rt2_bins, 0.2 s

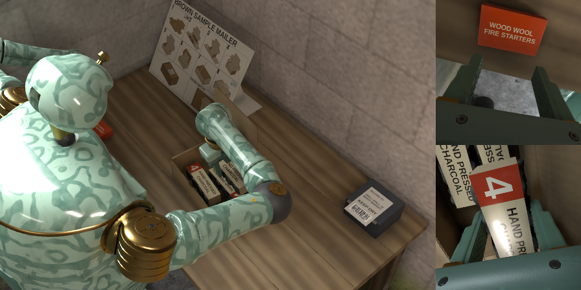R 466 -4 129, 16 -3 -99, 98 -15 16, 47. L 304 483 100, -1 0 -100, 1 -100 0, 57. Base. Camera -156 -729 1283, 42 52 -74, 75 -66 -4

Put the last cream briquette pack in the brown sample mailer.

0 133 144 128 128 126 128 169 128 128 128 128 128 128 124 128 128 128
